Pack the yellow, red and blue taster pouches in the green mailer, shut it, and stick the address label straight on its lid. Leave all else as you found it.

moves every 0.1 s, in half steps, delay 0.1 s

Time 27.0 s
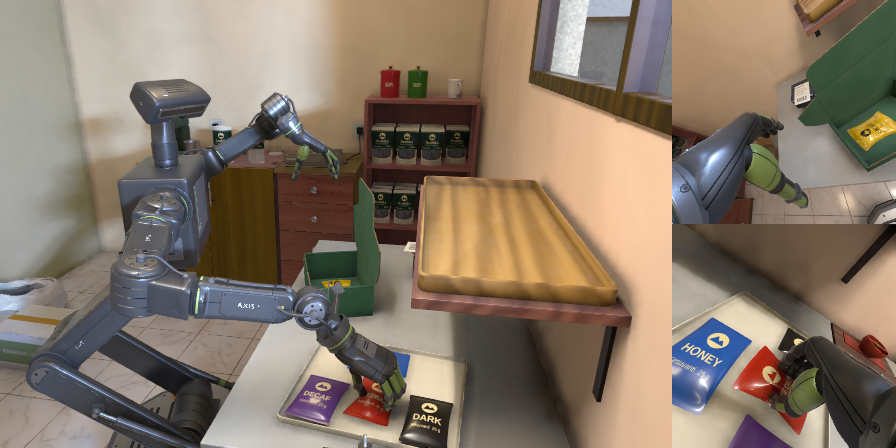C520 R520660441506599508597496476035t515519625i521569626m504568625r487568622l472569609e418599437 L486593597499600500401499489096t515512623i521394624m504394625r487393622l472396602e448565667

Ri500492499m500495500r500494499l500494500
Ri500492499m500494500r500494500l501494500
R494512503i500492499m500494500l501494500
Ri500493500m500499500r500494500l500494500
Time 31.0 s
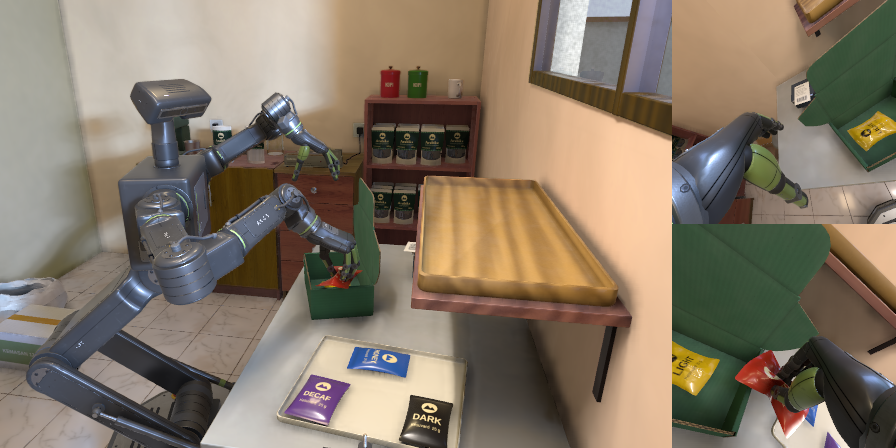C520 R504630514512599503599488502009t517529624i518551626m504553625r488553621l472549609e438596445 L487593597499600500401499489096t515512623i521394624m504394625r487393622l472396602e448565667

R490496599497486494500
R489496592496488496500
R491496570497492497500
R495496545
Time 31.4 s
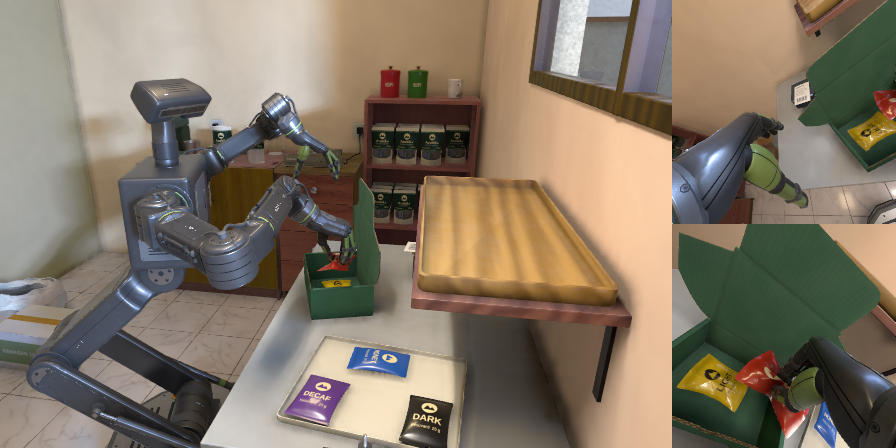C520 R503629535515599503598485512009t517529624i518551626m504553625r488553621l472549609e454594456 L487593597499600500401499489096t515512623i521394624m504394625r487393622l472396602e448565667

R496498522501498499500
hold
hold
hold
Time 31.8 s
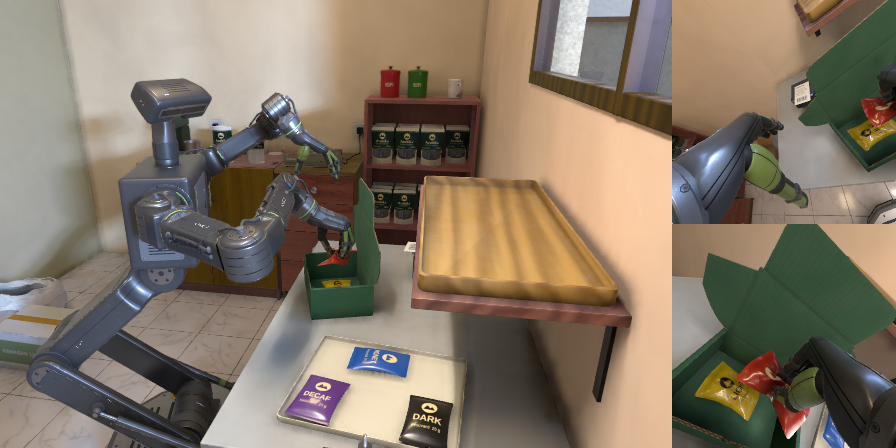C520 R503629541516599503598484514009t517529624i518551626m504553625r488553621l472549609e459595461 L487593597499600500401499489096t515512623i521394624m504394625r487393622l472396602e448565667

hold
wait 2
R499498499
hold
hold
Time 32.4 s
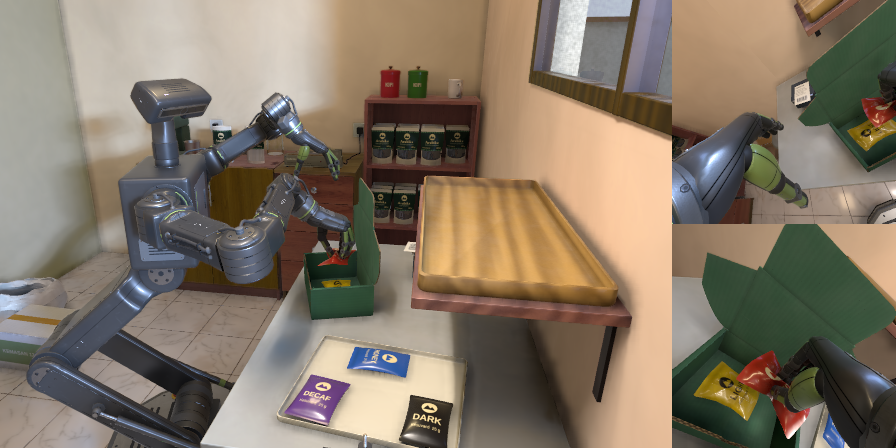C520 R503629541516599503598484514009t517529624i518551626m504553625r488553621l472549609e459595460 L487593597499600500401499489096t515512623i521394624m504394625r487393622l472396602e448565667

hold
R499506501
R500518503499500501500
R503536503
R506550503
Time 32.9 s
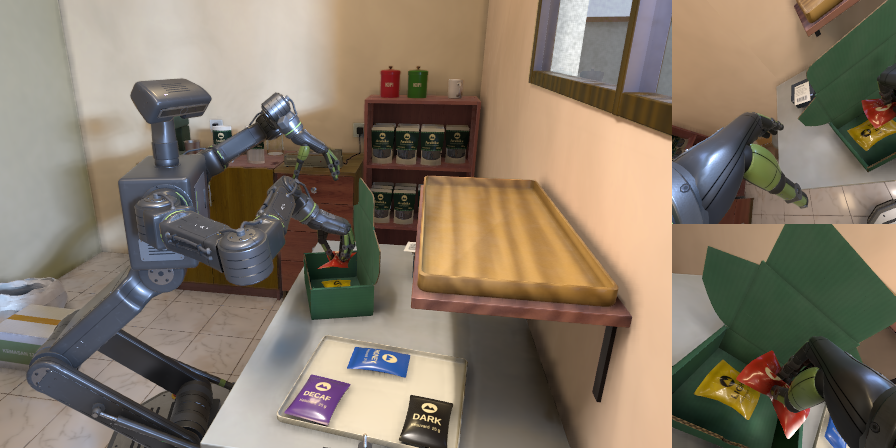C520 R503632541515599503598485514009t517529624i518551626m504553625r488553621l472549609e459596461 L487593597499600500401499489096t515512623i521394624m504394625r487393622l472396602e448565667

R506562503499500499500e501524501
R506564503
R504558502
R501546501
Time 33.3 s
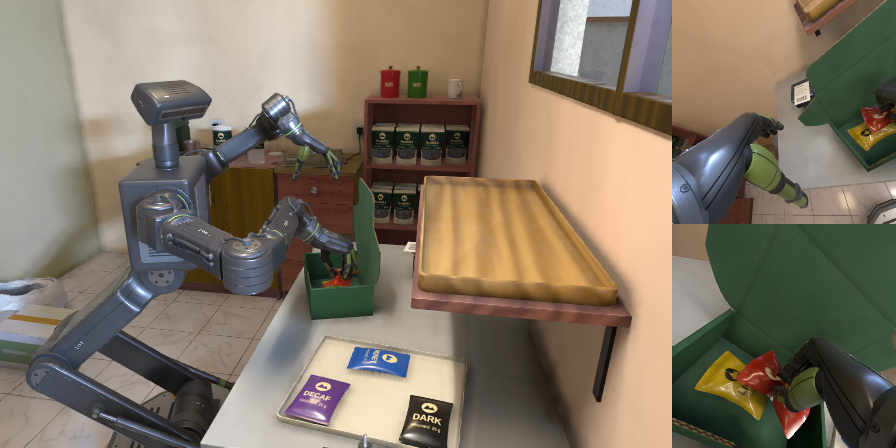C520 R505646542515599502598485514009t517529624i518551626m504553625r488553621l472549609e459601461 L487593597499600500401499489096t515512623i521394624m504394625r487393622l472396602e447566667

R499536501
R499528501
R499518501t500513497i502493498m500502500r500506501l498507501
R499510501t499498499i503512501m500514501r500513501l497517502
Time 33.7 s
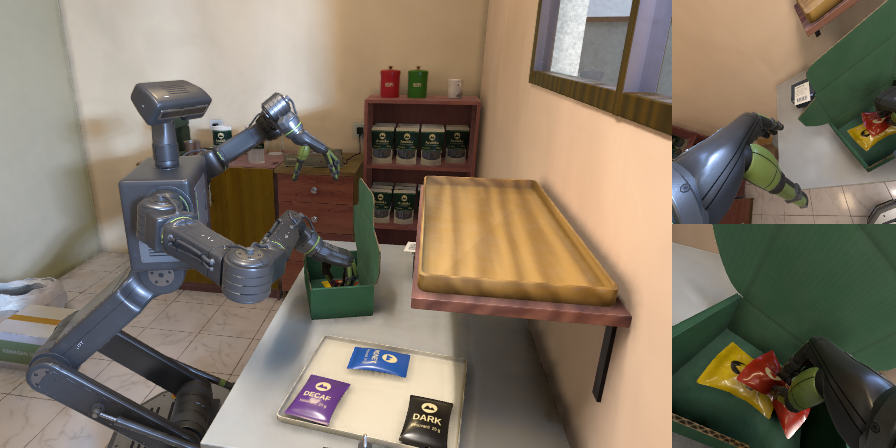C520 R505654542515599502598485514009t516529624i518551626m504553625r488553621l472549609e459606461 L487593597499600500401499489096t515512623i521394624m504394625r487393622l472396602e447565667

Rt499488500i503522501m501518501r500524501l500529500
Rt499485500i501524498m500520500
Rm500513500r500513500
Rt500495500i500508499l501506499
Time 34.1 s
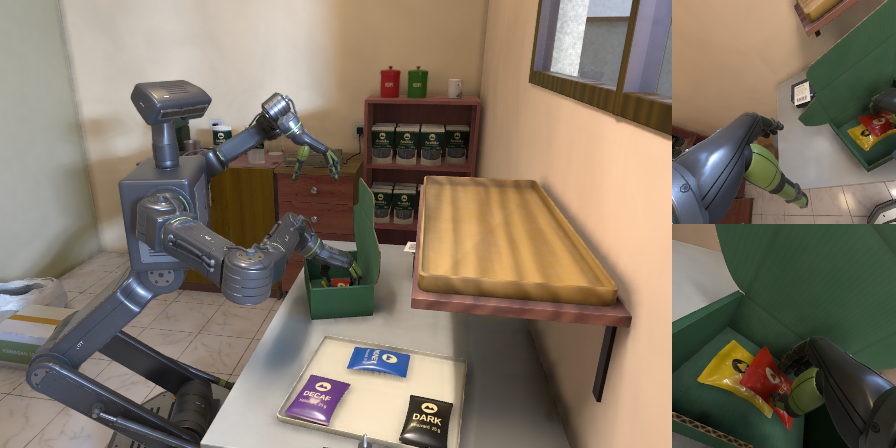C520 R505655542515599502598485514041t515518624i521574626m504574625r488576622l472577610e459607461 L487593597499600500401499489096t515512623i521394624m504394625r487393622l472396602e447565667

Ri500502500
hold
R499496499
R497488500
R496474501
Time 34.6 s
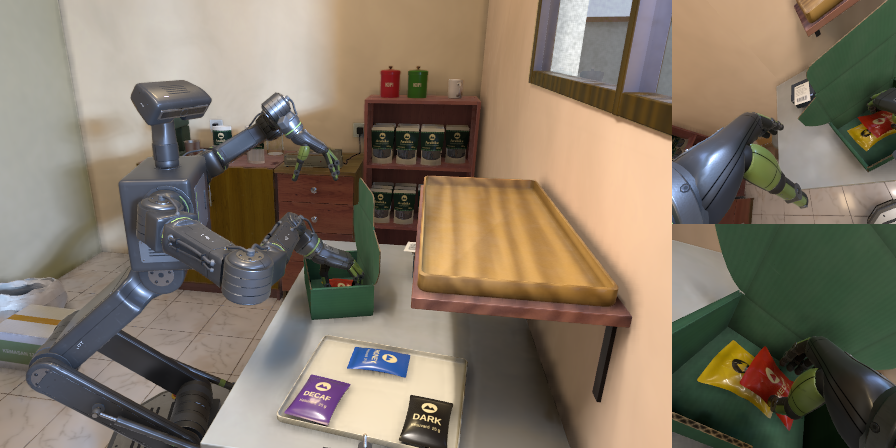C520 R505654542515599502598485514048t515515624i521578625m504578625r488579622l472581609e459606461 L487593597499600500401499489096t515512623i521394624m504394625r487393622l472396602e447565667

R493450501
R490430498e500464497
R488418490500502500500e496452493
R490418474
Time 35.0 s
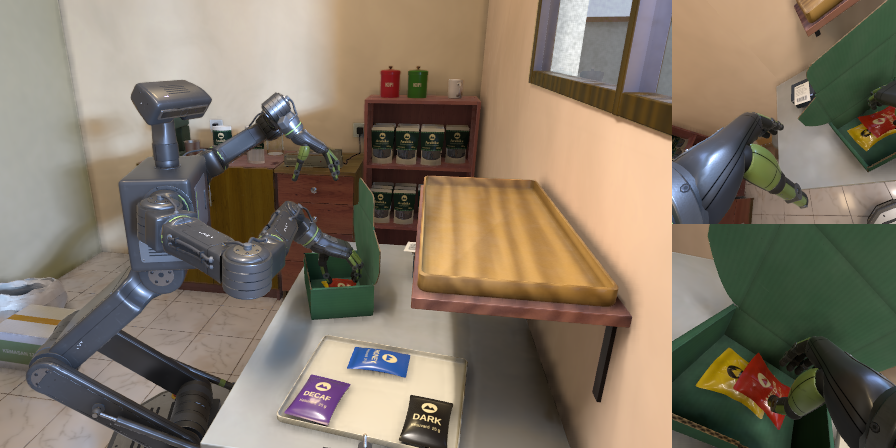C520 R504645541515599502598484514048t515515624i521578625m504578626r488579622l472581609e459602461 L487593597499600500401499489096t515512623i521394624m504394625r487393622l472396602e447565667

R497448440503506503500
R505474408504512504500
R507494390503514506500
R509498389503514503500
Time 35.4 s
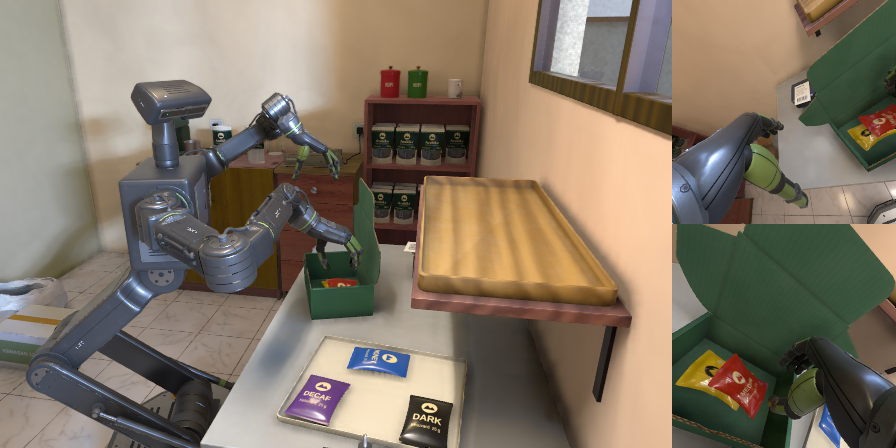C520 R503634529514599503599486508048t515515624i521578625m504578626r488579622l472581609e450596452 L487593597499600500401499489096t515512623i521394624m504394625r487393622l472396602e447565667

R509500391503514503500
R510498393503514503500
R516504393504514504500
R523510395504516504500
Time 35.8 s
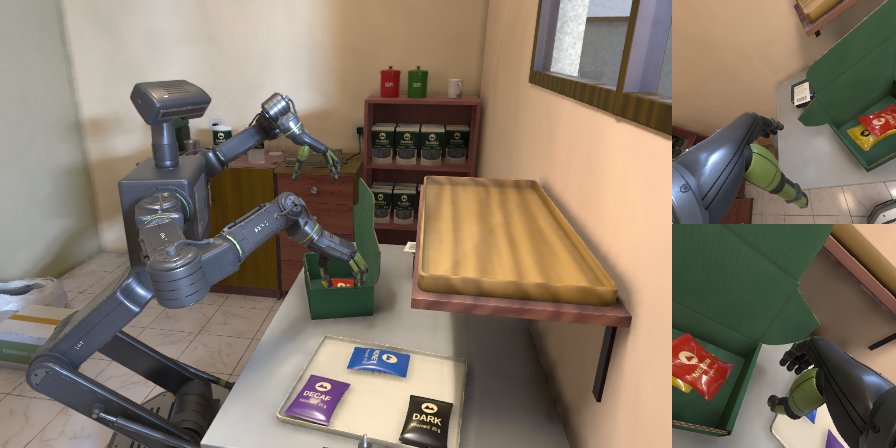C520 R505634505511599504599489498048t515515624i521578625m504578626r488579622l472581609e431597441 L487593597499600500401499489096t515512623i521394624m504394625r487393622l472396602e447565667

R535522400504516504500
R546532408503516506500
R556542419503516506500e506500500
R557548429504516504500e517502504
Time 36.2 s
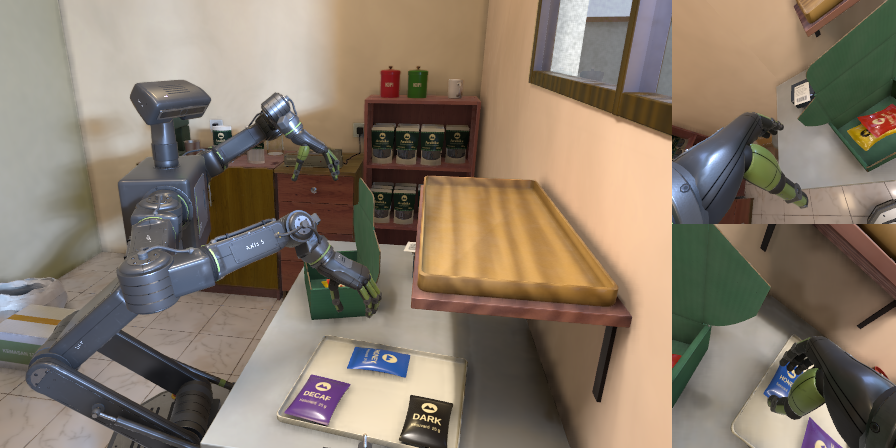C520 R512639483507600506599494486048t515515624i521578625m504578626r488579622l472581609e422598438 L486593597499600500401499489096t515512623i521394624m504394625r487393622l472396602e447565667

R545554448504514502500e517504504
R528554469501508501500
R512538486499504499500
R503522497499502499500
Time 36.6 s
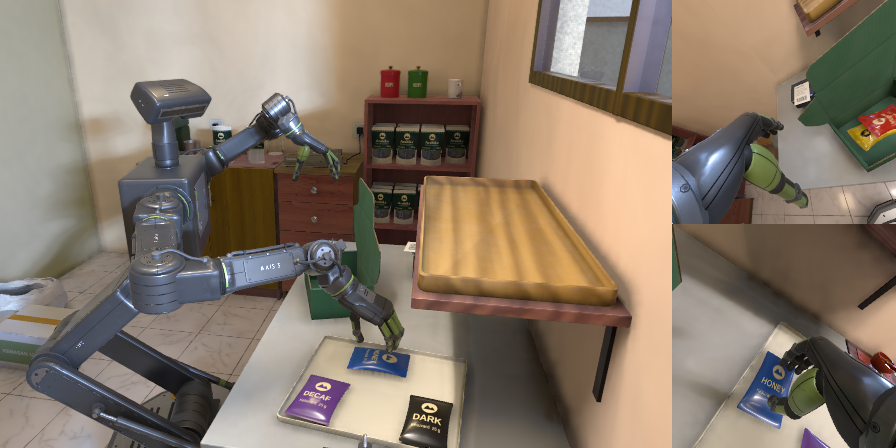C520 R521651471505600508597497477048t515515624i521578625m504578626r488579622l472581609e426598439 L487594597499600500401499489096t515512623i521394624m504394625r487393622l472396602e447565667

R499508501
hold
hold
hold
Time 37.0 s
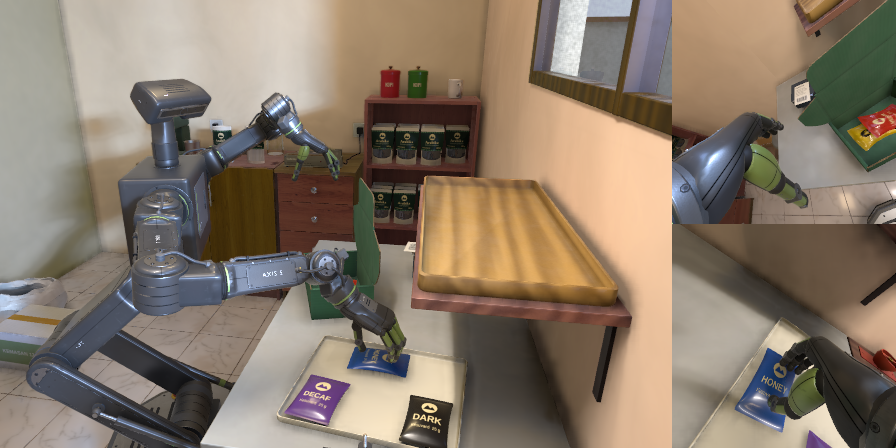C520 R522654470505600507597497476048t515515624i521578625m504578626r488579622l472581609e426599439 L487593597499600500401499489096t515512623i521394624m504394625r487393622l472396602e447565667

hold
hold
R498496504
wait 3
R499504501
R500512503
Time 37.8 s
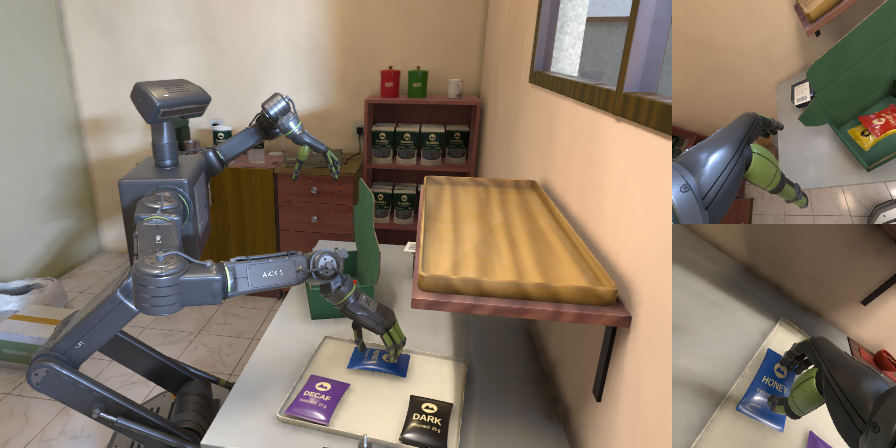C520 R522654470505600507597497476048t515515624i521578625m504578626r488579622l472581609e426599439 L487593597499600500401499489096t515512623i521394624m504394625r487393622l472396602e447565667

R503520503
R506524503
R504522502
R501520501500498500500t500506500i500495500m500495500r500495500l500495500
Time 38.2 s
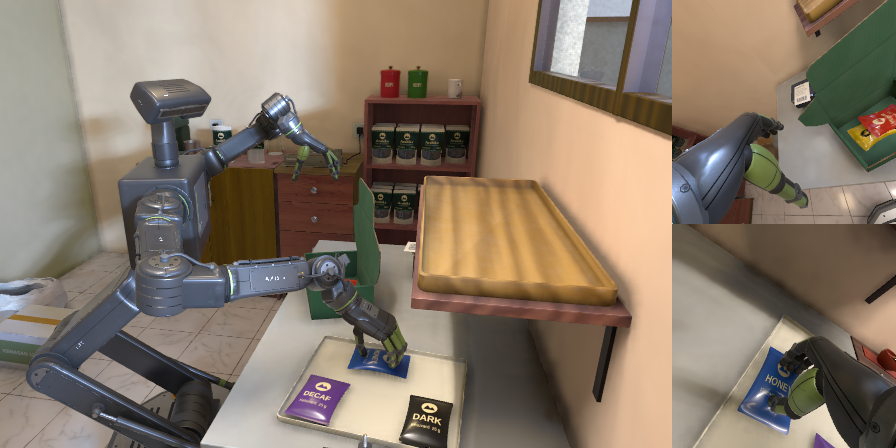C520 R523658471506600507597496477048t515515624i521578625m504577625r488579622l472581609e428600440 L487593597499600500401499489096t515512623i521394624m504394625r487393622l472396602e447565667

R499518501
Ri500495500m500496500r500495500l500495500
R497516500t500505500i500495500m500496500r500495500l500495500
Ri500495500m500496501r500494500l500495500
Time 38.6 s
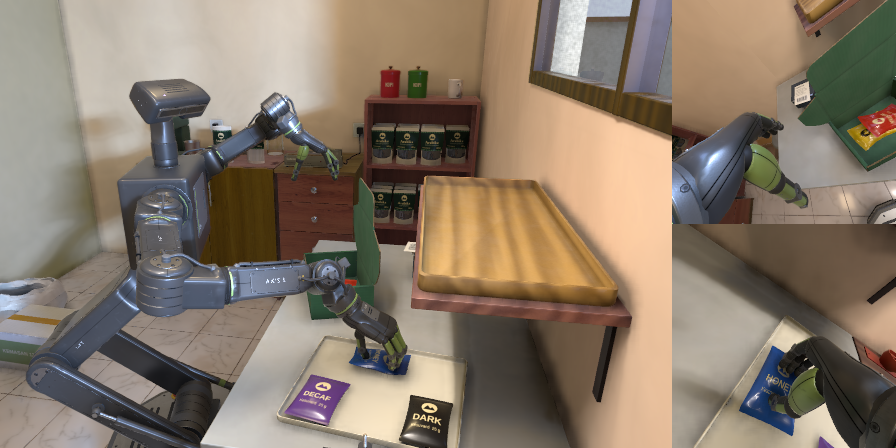C520 R523659471506600508597496478042t515517624i521574625m504573625r488575622l472576609e428600440 L486593597499600500401499489096t515512623i521394624m504394625r487393622l472396602e448565667

Rt499500500i500495500m500496501r500494500l500495500
Ri500494500m500496501r500494500l501495500
Ri500494500m500495500r500494499l501495500
Rt500501500i500494500m500495500r500494499l500495500
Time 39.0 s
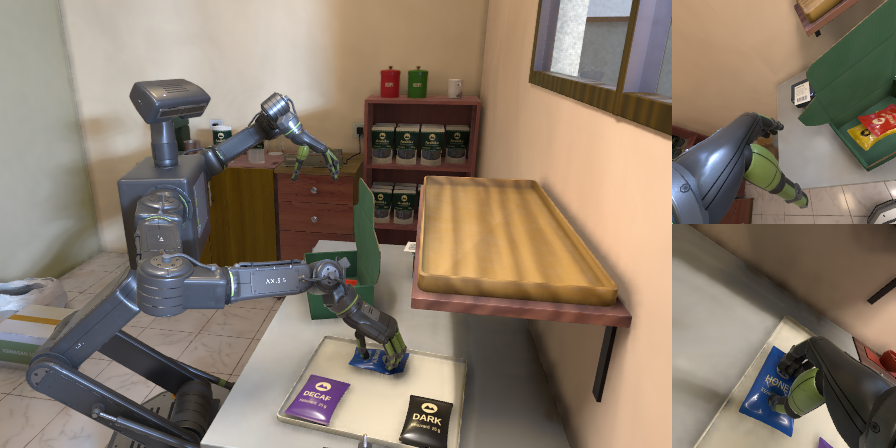C520 R524659471506600508597495478039t515516624i521570626m504569625r488569622l472570609e428600440 L486593597499600500401499489096t515512623i521394624m504394625r487393622l472396602e448565667

Ri500493499m500495500r500494500l500495500
Ri500492499m500495500r500495500l500495500
Rm500501500r500495500l500494500
Ri500494500r500494500l500495500
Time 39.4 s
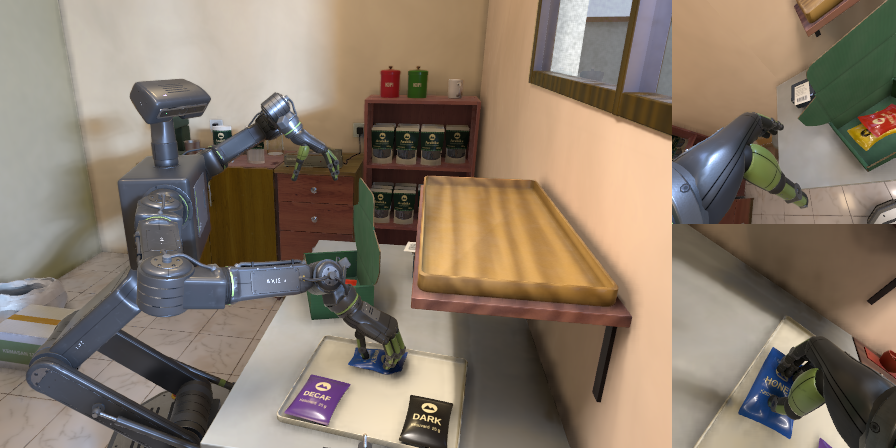C520 R524659471507600508597495478035t515515624i521565626m504565625r487563622l472563609e428600440 L486593597499600500401499489096t515512623i521394624m504394625r487393622l472396602e448565667

Ri500494499r500494500l500494500
Rt500507500i500496499m500500501r500499500l500501500
Rt501514498i500493497m500497500r500500499l500502500
Rt501521496i499489496m500495499r500500499
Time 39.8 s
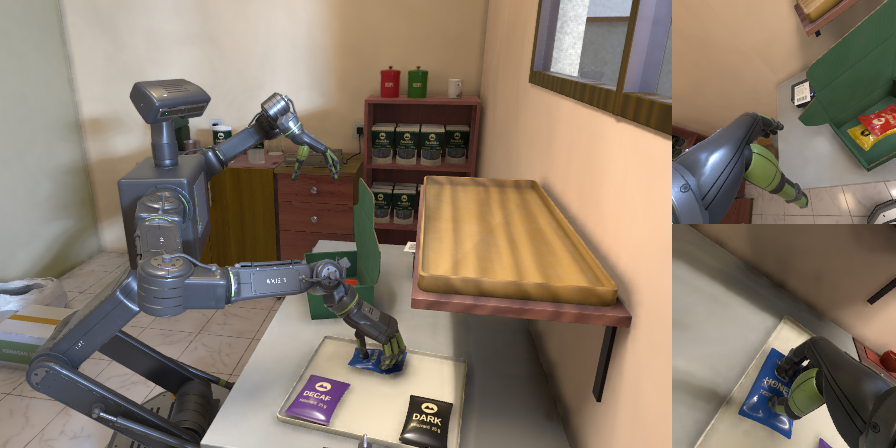C520 R524659471507599508597495478035t515515624i521562626m504566624r487558622l472557609e428600440 L486593597499600500401499489096t515512623i521394624m504394625r487393622l472396602e448565667

Rt501523496i499488496m500495499r500498499
R496516501m500495499l500499500
Ri500490497m500495499r500497500l500498500
Rt501514496i500490497m500494499r500497500l500497500
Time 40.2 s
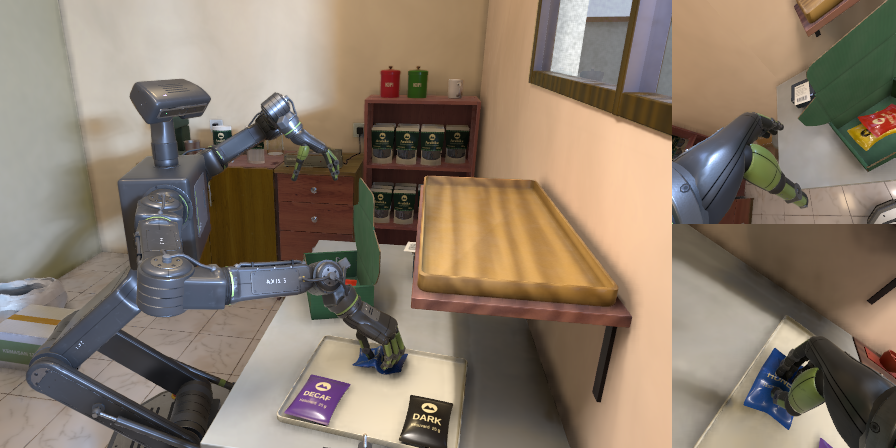C520 R524660471507599507597495478018t516528623i521558624m504564624r487558621l472560609e428600440 L486593597499600500401499489096t515512623i521394624m504394625r487393622l472396602e448565667

Rr500497500
Ri499490497r500497500l500498500
Ri499489497m501495499l500498500
Rt501514497r500497500
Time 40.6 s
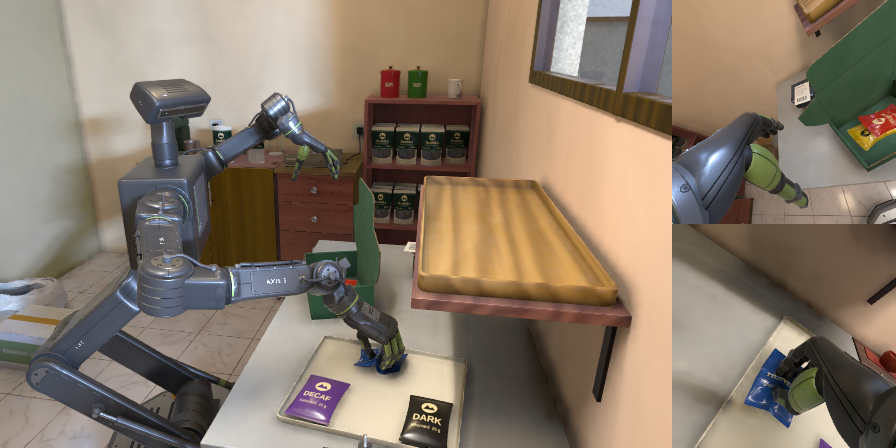C520 R524659471507599507597495478015t516529623i521557625m504562624r487556622l472557609e428600440 L486593597499600500401499489096t515512623i521394624m504394625r487393622l472396602e448565667

Ri500488496m500494499r500497500l500498500 Lt500495501i500505501m500506500r500506500l500504502
R493510501t501515496m500493499r501496499l501498500 Lt500489501i500512501m500512500r500512500l500509505
R493500501t501516495i499488496l501497500 Lt500487501i500514501m500512500r500512500
R494484503r500496499 Lt500487500i500511500m500512500r500512500l501506503
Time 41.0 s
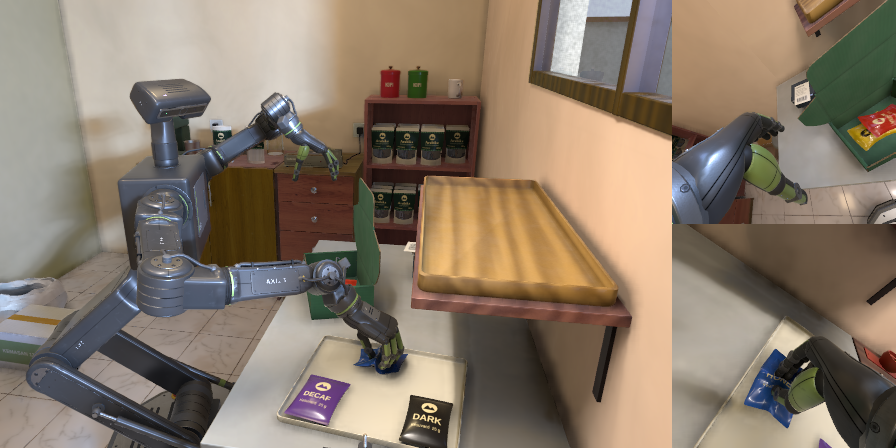C520 R524659471507599507597495478014t516529624i522555625m504560624r487554622l472554609e428600440 L486593597499600500401499489091t515507624i521401626m504400625r488399622l472400604e448565667

R494464503t501517495i499488496m500494498 Lt500488500i500511500m500512500r500512500l501508503
R490440507i499488496m500496499l500499500 Lt500488500i500511500m500512500r500512500l501510502
R482424516499498499500i499489497m500497500r500498500l500498500 Lt500487500i500511500m500512500r500512500l500510502
R464424538497492497500t501513497i499488496m500496500r500498500 Lt500489500i500512500m500512500r500512500l500513500
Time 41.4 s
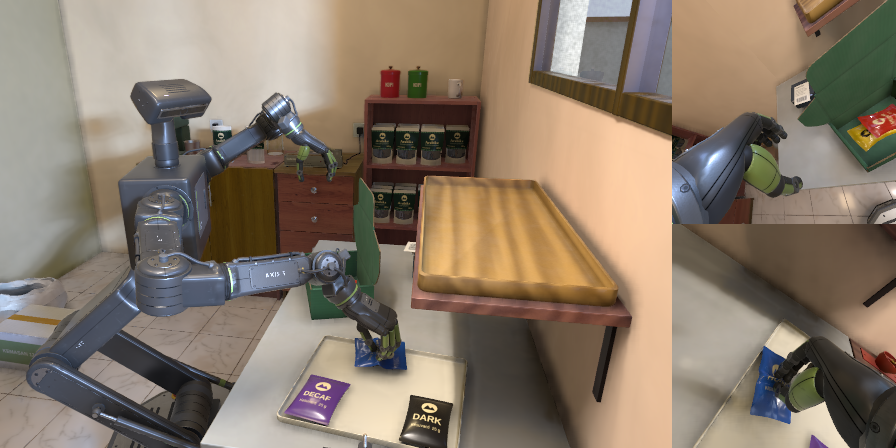C520 R523653471505600507597496477004t515535622i521553625m504555623r487550621l473552609e427599440 L487593597499600500401499489060t515491624i521416626m504415625r488415622l473411609e447565667

R448432559497486497500i499487495r500497500l500497500 Lt500490500i500512500m500512500r500512500l500512500
R439440570496486496500t501509497i499490496m500497499 Lt500491500i500508500m500511500r500511500l500510500
R440446580496486496500t502509497m500497499 L499498501t500492500i500506500m500505500r500505500l500504500
R456462570497488497500t500498503i500498500m500498502 Lt500497500m500503500r500503500l500504500
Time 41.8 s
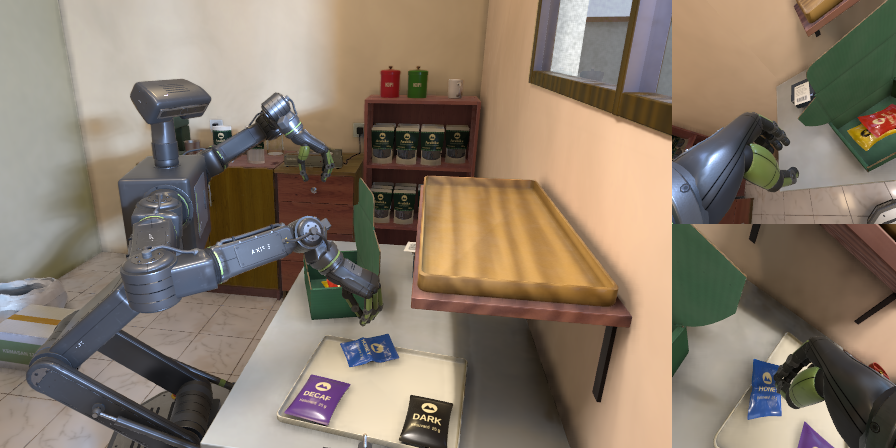C520 R514638482508600506599493485000t515541621i521549625m504551623r487547621l473549610e423597438 L487593597499600500401499489033t515478625i521430626m504430625r488430622l473426609e447565667

R480482537i500502500m500500502r500504500l500504500 Ll500504500
Rt500500502 Lt501493498i500505499m500504499
Rt501504500 Lt500498500i500501500m500501500
Rt501504500i500501500m500502500r500502501l500502500
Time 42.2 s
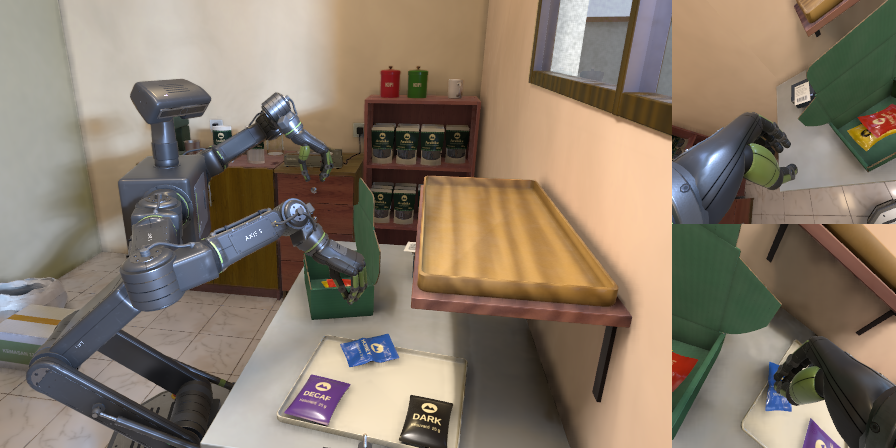C520 R509633491509599505599491490000t514539624i521550625m504550625r487550621l473552609e424597439 L487593597499600500401499489024t515473624i521434626m504434625r488433622l473430609e448565667

R500500500500498500500t500495501i500508502m500510501r500509501l499507501 Li500498500
R502504496500494500500t500482501i501522502m500518501r500520501l498517501
R506512486500490500500t500476500i499523501m500521501r500525500l500521500
R509518481501486501500t500481499i499516499m500514499r501517499l501519499
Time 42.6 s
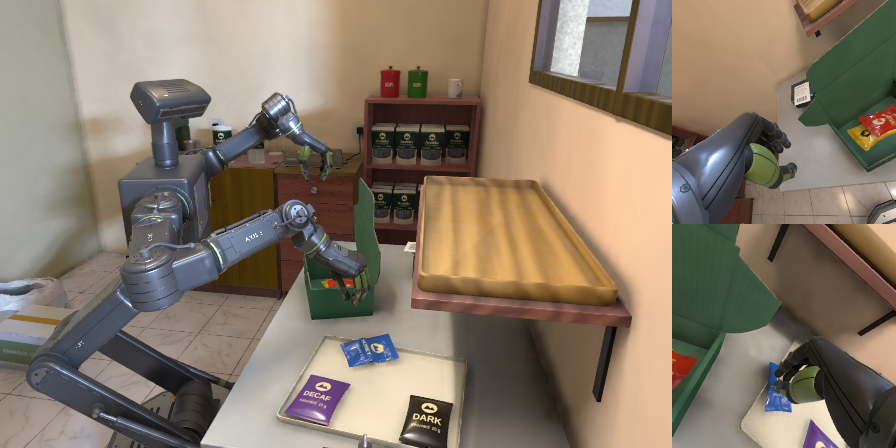C520 R509634490509599505599492492010t515535625i522560627m504559626r487560622l471560611e423597438 L487593597499600500401499489023t515472625i521434625m504434625r488433622l473431609e448565667

R512522478501484501500i499509498m500512499r501510499l501512499
R514524477501484501500l501507499
R514524477501484501500r500502500
R514524477500482503500m500501500
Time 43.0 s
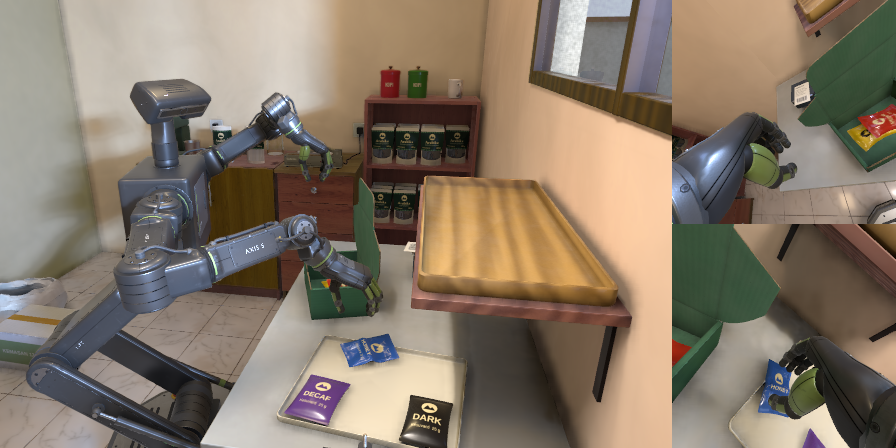C520 R511639486506600507600493503046t515516624i521578626m504577625r488578622l472580610e421597438 L487593597499600500401499489024t515472625i521434625m504434625r488433622l473431609e448565667

R514528477500482503500
R514532479501484501500
R509532483501488501500
R506530489500492500500
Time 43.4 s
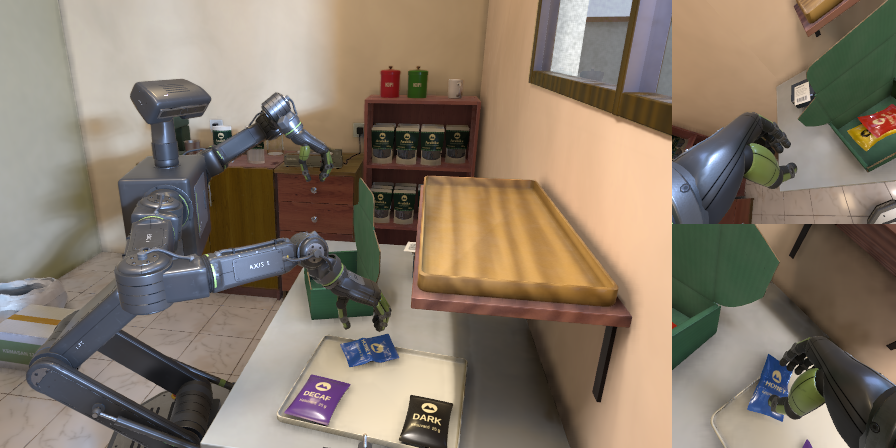C520 R514646480503600509599496516048t515516624i521578625m504578625r488579622l473581609e421598438 L487593597499600500401499489024t515472625i521434625m504434625r488433622l473431609e447565667

R503526494500496500500
R501522499500498500500
R500514500
R499508501
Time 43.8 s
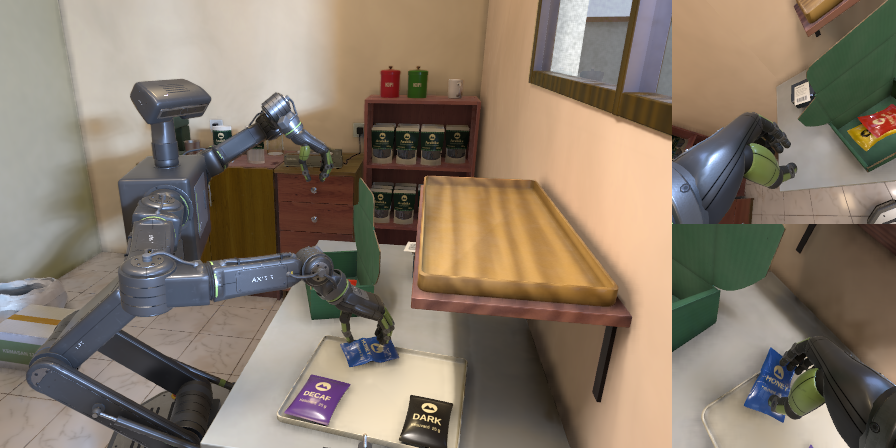C520 R516652479502600509598496521048t515516624i521578625m504578625r488579622l473581609e422599438 L487593597499600500401499489024t515472625i521434625m504434625r488433622l473431609e447565667

hold
R497498503
hold
hold
R502504493500494500500
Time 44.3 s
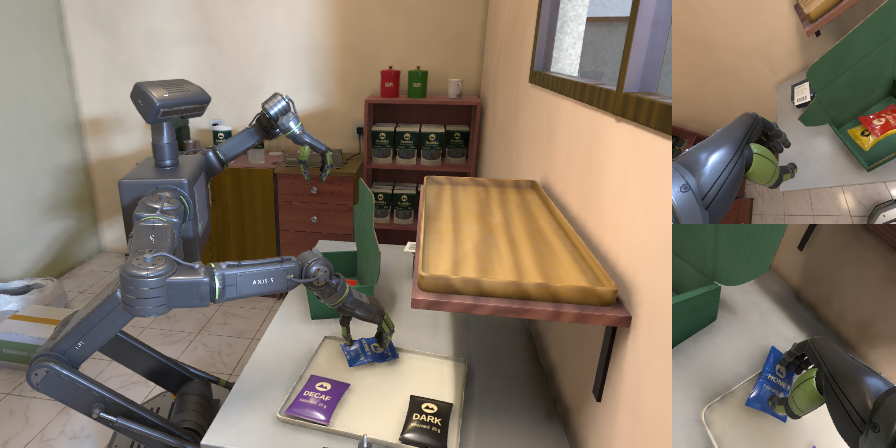C520 R515654479502600509598496521048t515516624i521578625m504578625r488579622l473581609e422599438 L487593597499600500401499489024t515472625i521434625m504434625r488433622l473431609e447565667

R503510486500490500500
R502518490500492500500
R502524496500496500500
R500522500
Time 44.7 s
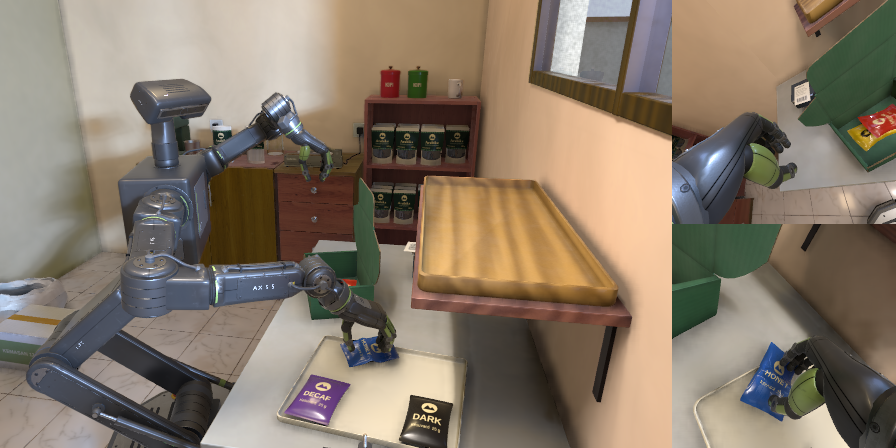C520 R516656476501600509597497525048t515516624i521578625m504578625r488579622l473581609e422599438 L487593597499600500401499489024t515472625i521434625m504434625r488433622l473431609e447565667

R497516500
hold
R496506501
Rt501500500
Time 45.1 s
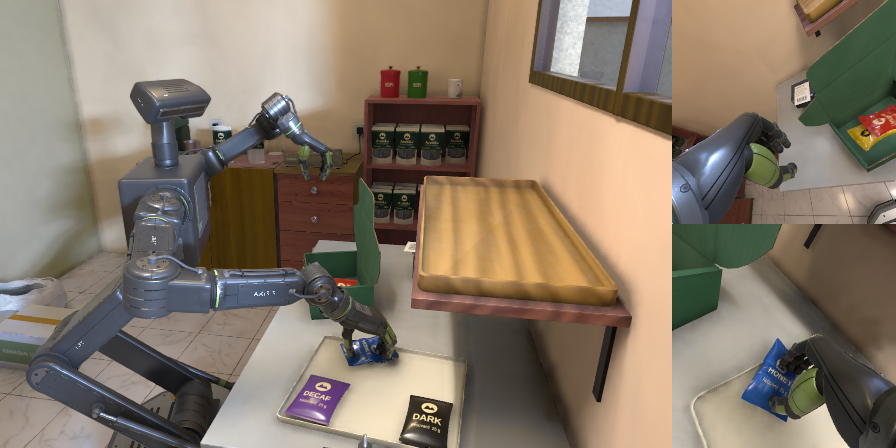C520 R516660476502600510596496526048t515516624i521578625m504578625r488579622l473581609e422600438 L486593597499600500401499489024t515472625i521434625m504434625r488433622l473431609e447565667

hold
Rt501505500i500495500m500496500r500495500l500495500
R497508500t500505500
R497512500m500496500r500495500l500495500
Rt500505500i500495500m500496500r500495500l500495500
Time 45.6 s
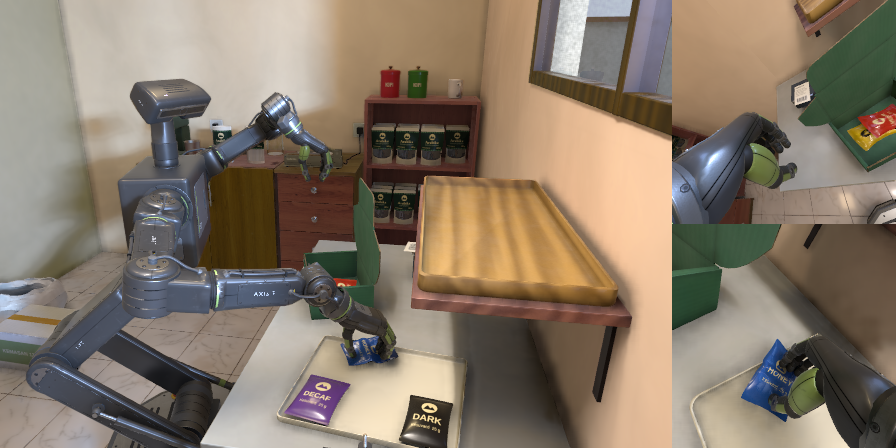C520 R516660476502600510596496526044t515517624i521575625m504576625r488574622l473577609e423600438 L486593597499600500401499489024t515472625i521434625m504434625r488433622l473431609e448565667

Ri500495500m500496500r500495500l500495500
Ri500495500m500496500r500495500l500495500
Rt500501500i500494500m500496501r500495500l500495500
Ri500494500m500496501r500495500l500495500
